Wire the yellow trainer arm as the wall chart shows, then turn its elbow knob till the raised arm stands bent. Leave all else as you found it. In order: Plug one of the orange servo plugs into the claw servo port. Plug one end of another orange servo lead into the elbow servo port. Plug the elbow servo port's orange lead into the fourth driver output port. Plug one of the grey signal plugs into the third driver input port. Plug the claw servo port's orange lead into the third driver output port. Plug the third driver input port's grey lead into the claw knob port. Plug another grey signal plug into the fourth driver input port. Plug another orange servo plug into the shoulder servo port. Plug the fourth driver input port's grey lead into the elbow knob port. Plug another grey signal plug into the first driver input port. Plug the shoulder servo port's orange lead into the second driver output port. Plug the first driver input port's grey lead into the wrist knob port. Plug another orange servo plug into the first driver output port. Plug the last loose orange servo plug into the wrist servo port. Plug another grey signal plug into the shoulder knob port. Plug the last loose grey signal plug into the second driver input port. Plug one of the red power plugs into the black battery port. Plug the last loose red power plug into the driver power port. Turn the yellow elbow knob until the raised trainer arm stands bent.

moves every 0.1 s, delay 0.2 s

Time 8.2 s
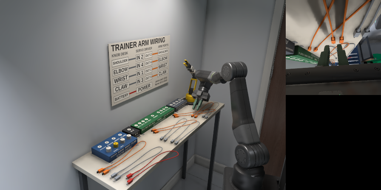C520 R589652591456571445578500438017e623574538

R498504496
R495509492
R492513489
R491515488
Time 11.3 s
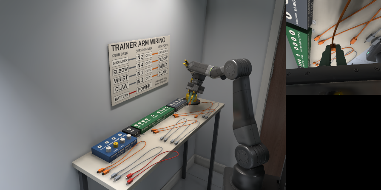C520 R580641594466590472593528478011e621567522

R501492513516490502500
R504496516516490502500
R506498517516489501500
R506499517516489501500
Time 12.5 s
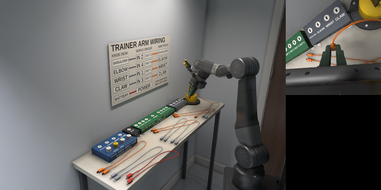C520 R584636616460589521584527547011e626564514

R500503516516490502500
R496504516516490502500
R493505515515489501500
R491507515515490501500
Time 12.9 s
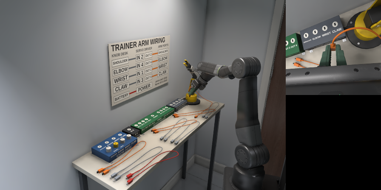C520 R585636624452581534574516565011e627563515

R487511516512492502500
R483514517508494502500
R479516518
R477514517
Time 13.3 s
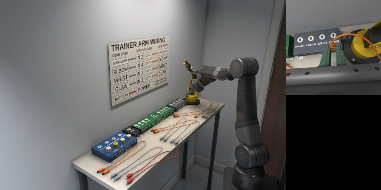C520 R582639630446573542564503577011e626565519

R482509513
R489504508
R495501503
hold
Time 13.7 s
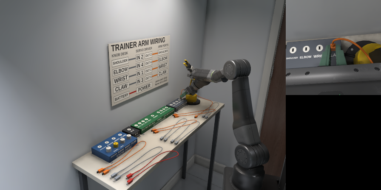C520 R572646639444571543561500579011e622569528

hold
R499500498501500500500
R498502498
R499503498501500499500
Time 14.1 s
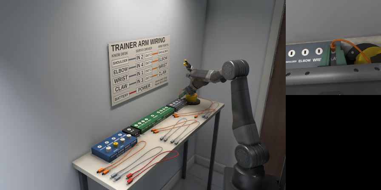C520 R571647640444570543561500579011e621570529

R500504499
R500505499
R500506499
R501508499
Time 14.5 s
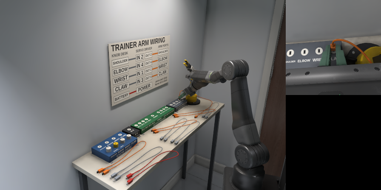C520 R570648639444570544561499579011e620570529

R500510499
hold
hold
R500501499
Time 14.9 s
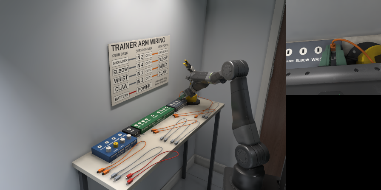C520 R570650639444569545561499579011e620570530

R500498499
hold
hold
R500498499500500501514
R500498499500500501506
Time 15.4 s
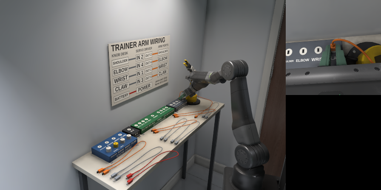C520 R570650639444570544561499579011e620570530

hold
hold
R501499499
R501499499
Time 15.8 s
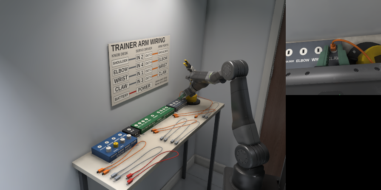C520 R570650639444570544561499579019e620570530

hold
hold
R504495496
R508489492499501500500
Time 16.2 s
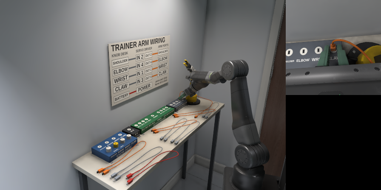C520 R570650639444570544561499579017e620570530

R512483488497503500500
R513481486494505500500
R510482485490508500500
R507485486486511501504
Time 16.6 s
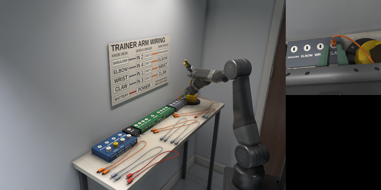C520 R574645636445571543563502577017e622568526

R506487486485512501500
R506488486485512501500
R506486487485512501500
R506486487485512501500
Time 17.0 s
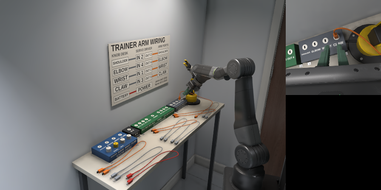C520 R577639631450578538573515566017e624566521

R504489486485512500500
R502491485485512500500
R499495485485512501500
R495499485485512501500
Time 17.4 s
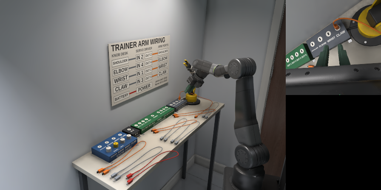C520 R580633624456586526585530543021e624565519

R492502484485512501500
R491504483485512501500
R491504483485512501500
R490504483485512501500
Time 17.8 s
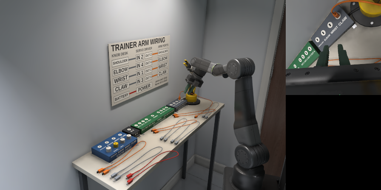C520 R578633618458590514590539519021e623565519

R490503483485512501500
R491503483485512501500
R491504483485512501500
R491504483486512501500
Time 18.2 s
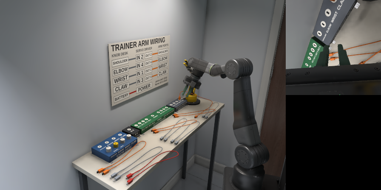C520 R573635611459591501591541492021e621566520

R491504483486512501500
R491503483485512501500
R490503484485512501500
R491504484485511501500
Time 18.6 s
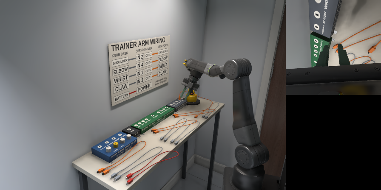C520 R569637604457590489586538467021e620567521

R492506484485511501500
R493508487485512501500
R494511490485513501500
R495514492485512501500
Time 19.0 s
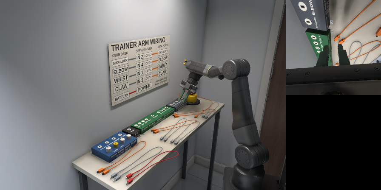C520 R565640597453585477578528444021e619567523

R496516493485512501500
R496516494486512501500
R497516494486512501500
R497514494487511501500
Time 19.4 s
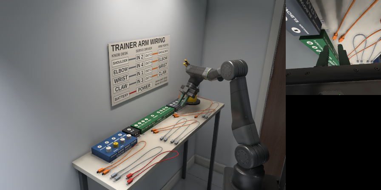C520 R563647594447578468565514425021e618569527

R498511495490508501500
R499507497494505501500
hold
R500500499499501500500
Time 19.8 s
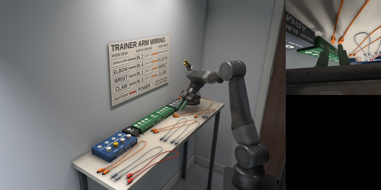C520 R562652592441572463554502416021e618571531

R500499499500500500500
hold
R500499499501500500500
R500501498505503502500
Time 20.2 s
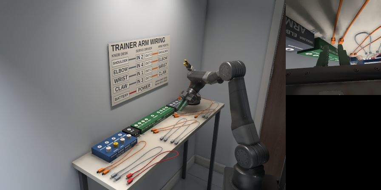C520 R562653592440571463553500415021e618571531

R500503497510507505500
R501503497512509506500
R500504497511508506500
R498509497507505504500
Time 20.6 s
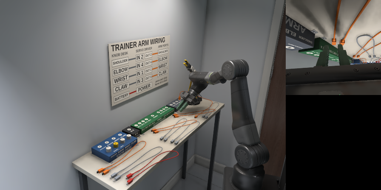C520 R561654592436571471548508413021e620569527

R496512497
R494510497
R493505496
R491502495
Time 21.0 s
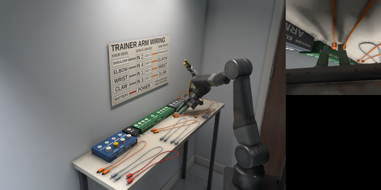C520 R560658591430569484540520411021e622567523

R490500494
R492501495
R494503496
hold
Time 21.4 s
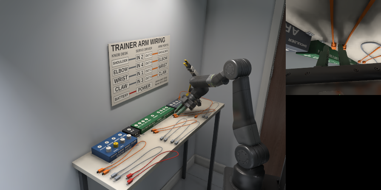C520 R557659589430569484540520411021e620567523

R497504498500500500493
hold
R498504499
hold
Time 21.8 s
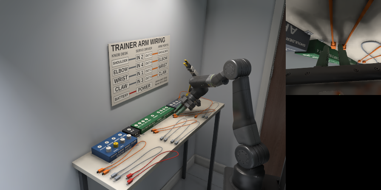C520 R556659589430569484540520411021e620567523

hold
hold
R500500499500500500493
R500500499500500500493
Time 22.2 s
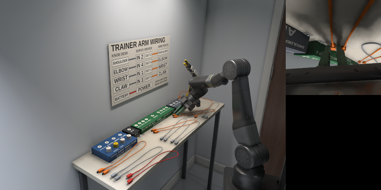C520 R556660589430569483541520411014e620567523

R500500499500500500495
R500500499501500500495
R500500499501500500495
hold
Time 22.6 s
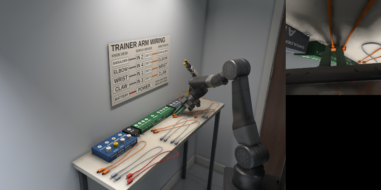C520 R556660589430569483541520411011e620567523

hold
R500500499500500499500
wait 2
R500493499501499500500
R500487500502498499500
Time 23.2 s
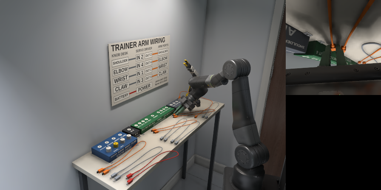C520 R556660589430569484541520411011e620567523

R501482500506495499500
R502481500511492498500
R502481501513489497500
R502483502514488497500
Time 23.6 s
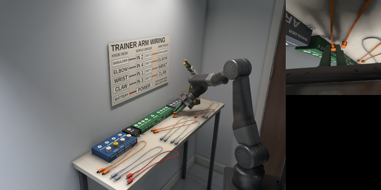C520 R556656589431570484543522412011e620566521

R502485502515488497500
R502485502515488497500
R502485502515488496500
R502485501515488496500
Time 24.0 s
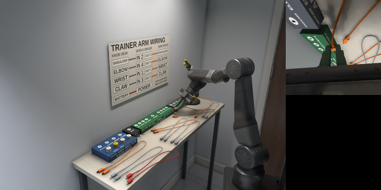C520 R557648590437577488559538429011e621565516

R502485501515488497500
R502485502514488497500
R503485502514488497500
R503486502515488497500
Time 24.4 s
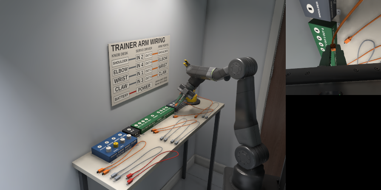C520 R557643591442581494571547448011e622563511

R505490504515488497500
R508494506515488496500
R510497508515488496500
R511498509515488497500
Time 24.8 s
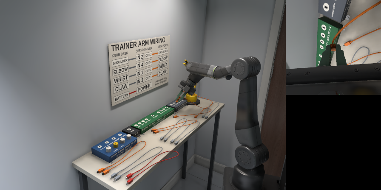C520 R559636593447585503582552477011e624562507

R512499509515488497500
R511499509515488497500
R511500509514488496500
R512500509514488496500
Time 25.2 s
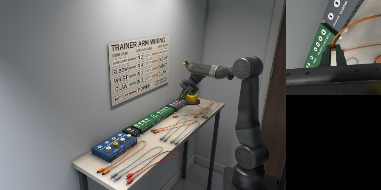C520 R563636597449585512586551501011e625561505

R512499510515488497500
R512499509515488497500
R511500509515488497500
R510500509515488497500
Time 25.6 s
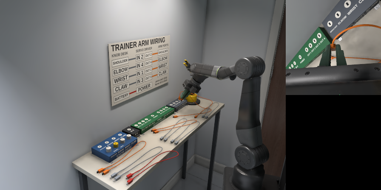C520 R569635602451584522585542531011e627561504

R507501510515488496500
R503501511515488496500
R499503511515488497500
R496504512514489497500
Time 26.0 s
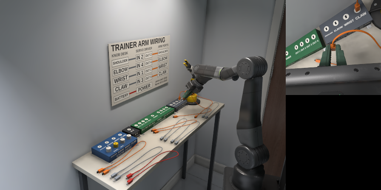C520 R573636606450580531579528554011e628561502

R494505512514489497500
R492505513514489497500
R489509514511491498500
R484514516507494499500
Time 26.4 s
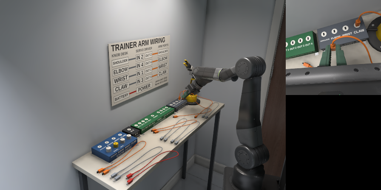C520 R572637611448576538570513570011e627561505

R480516517504497499500
R478514516
R481509513
R488505508
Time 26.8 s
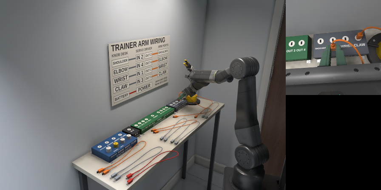C520 R565643619445572542561500579011e623563512

R495501503
hold
hold
hold
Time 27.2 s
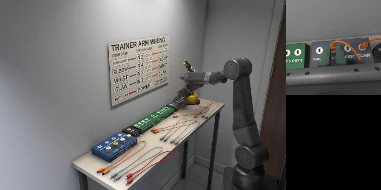C520 R559647623445572543561500579011e619566518

hold
R499500499500500501500
R498502499
R499503499500500501500
R499503499
R500505499
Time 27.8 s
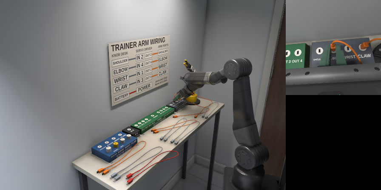C520 R558647623444571543561501579011e619566518

R500507499
R500508498
R500509499
R500508499
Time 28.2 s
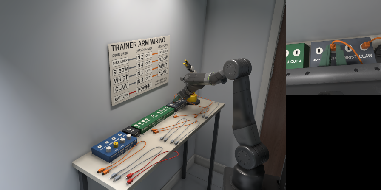C520 R558649623444570543561501579011e619566519

R500504499
R500501499
R500498499
R500497499
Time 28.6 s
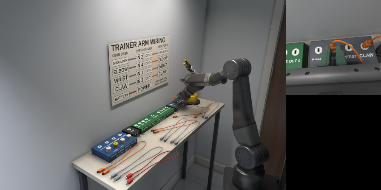C520 R558650623443570543561501579011e618566519

hold
hold
R500497499500500500514
R500497499500500500506
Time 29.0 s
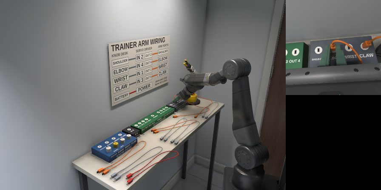C520 R558650623444571542561501579011e618566519

hold
hold
hold
hold
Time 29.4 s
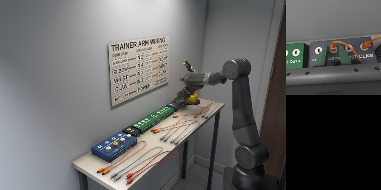C520 R558649623444572542561501579024e618566519

hold
hold
R504495495
R508490492
R511484489497503501500
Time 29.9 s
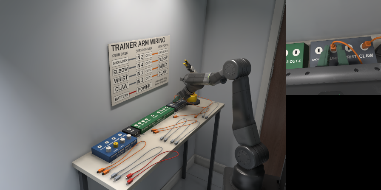C520 R558649623444571542561501579017e618566519

R512482488494506501500
R510484487490508502500
R507487488487511502500
R506489489486512502500
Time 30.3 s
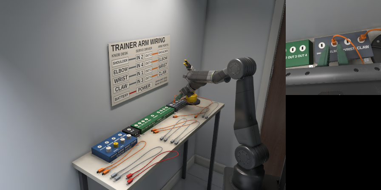C520 R562644620445573541565505576017e622564514

R505490489486512502504
R505490489486513502500
R504490489486513502500
R504490488486512502500
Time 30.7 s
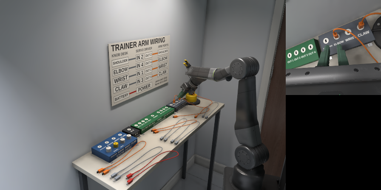C520 R565639615450579535576522561017e623563510

R504490488486512502500
R504490489486512502500
R504493488486512502500
R502496488486512502500
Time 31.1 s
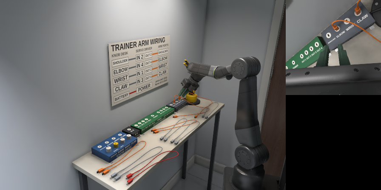C520 R567634610453585526586536536021e624562509

R500499487486513502500
R498503486486513502500
R497504485486512502500
R497504485485512502500
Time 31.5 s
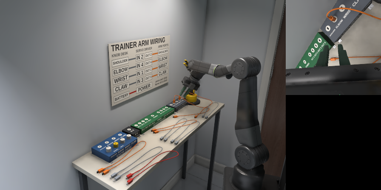C520 R568633605455588517589543514021e624562508

R497504485486512502500
R497504485486512502500
R497504485486512502500
R497504486486512502500
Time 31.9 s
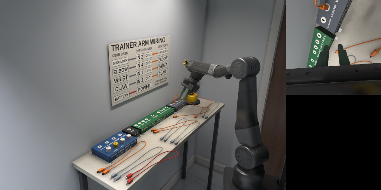C520 R567635598454589506587546484021e624562509

R498504485486512502500
R498504485486513503500
R497505485486513503500
R497506487486512502500
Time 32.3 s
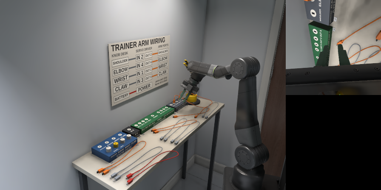C520 R565637592452587495580542458021e624562509

R497507489486512502500
R498509491486512502500
R498511493486512502500
R498512495486513502500
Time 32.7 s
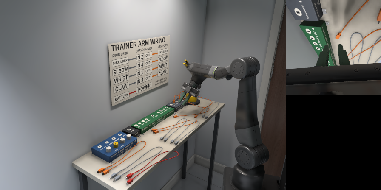C520 R564640587447584487569533435021e624563510

R498513496486513502500
R498514496486512502500
R498514496486512503500
R498513496486512502500
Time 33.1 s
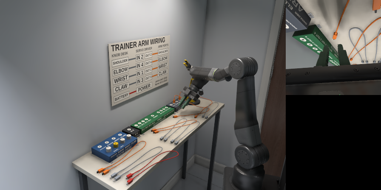C520 R563646585441579480554519418021e623564513

R498511497487511502500
R498508497491508502500
R499505498495505501500
R500502498497503500500
